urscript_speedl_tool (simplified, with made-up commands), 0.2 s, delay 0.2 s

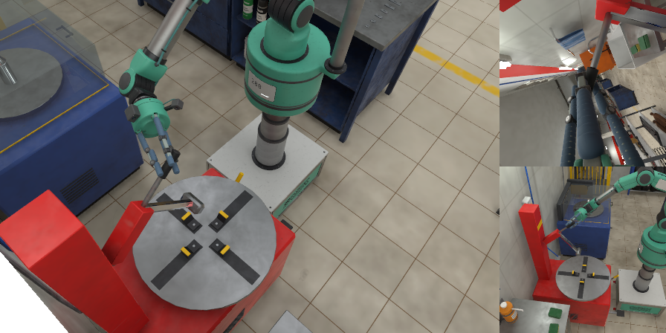R -154 843 543, 40 2 -91, -29 95 -11, 34. Camera 2170, 5 84 55, 100 -6 0

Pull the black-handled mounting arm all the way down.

speedl(in_tool([-0.167, 0.126, -0.050, 0.27, 0.10, -0.62]), a=5)
rq_move(255)
